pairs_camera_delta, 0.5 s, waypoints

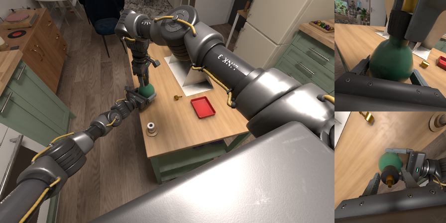R -119 -164 743, 0 57 82, -29 78 -55, 57. L -114 -116 823, 53 -54 65, 84 45 -32, 92. Base. Head -24 55. Camera 651, 0 -58 -82

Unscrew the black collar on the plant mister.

R: position x=+0 y=+0 z=+0 rotation rx=+0.1 ry=+35.4 rz=+50.5 | L: position x=+0 y=+0 z=+0 rotation rx=-0.1 ry=-0.1 rz=-0.1 grip=-10
